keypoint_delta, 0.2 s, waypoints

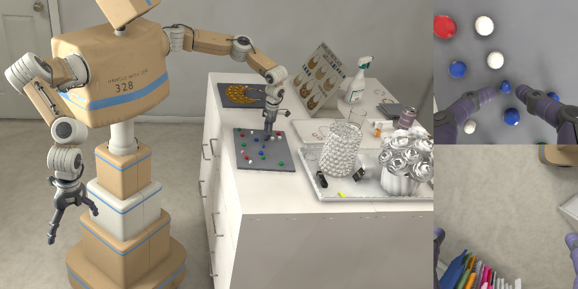R -325 895 853, 0 100 0, 62 0 79, 126, tips 0 -74 146, 0 74 147. L 326 1031 1620, 0 100 0, 4 0 -100, 20, tips 0 19 146, 0 -18 147. Base. Camera 1071, 5 56 83, 100 -9 0

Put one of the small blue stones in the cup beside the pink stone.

R500500500 L500512501501499500501499500i500500500 B500500500
